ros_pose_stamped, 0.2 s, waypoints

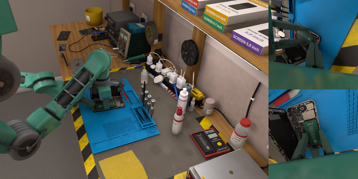R 368 -158 13, 6 4 -100, -41 -91 -6, 35. L 326 -131 13, 67 -30 -67, -62 27 -74, 0. Base. Camera -8 -825 713, 49 61 -63, 78 -62 1
right_pose: {position: {x: 0.3682, y: -0.1583, z: 0.0128}, orientation: {x: -0.977, y: 0.208, z: -0.027, w: 0.024}}
right_gripper: {position: 0.0352}
left_pose: {position: {x: 0.3260, y: -0.1306, z: 0.0126}, orientation: {x: -0.501, y: 0.765, z: -0.339, w: 0.219}}
left_gripper: {position: 0.0000}
base: {forward: 0.0000, left: 0.0000, turn_left: 0.000}

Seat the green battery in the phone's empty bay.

right_pose: {position: {x: 0.3664, y: -0.1581, z: 0.0088}, orientation: {x: -0.978, y: 0.208, z: -0.010, w: 0.011}}
right_gripper: {position: 0.0001}
left_pose: {position: {x: 0.3255, y: -0.1295, z: 0.0019}, orientation: {x: -0.502, y: 0.768, z: -0.334, w: 0.216}}
base: {forward: 0.0001, left: -0.0001, turn_left: 0.000}
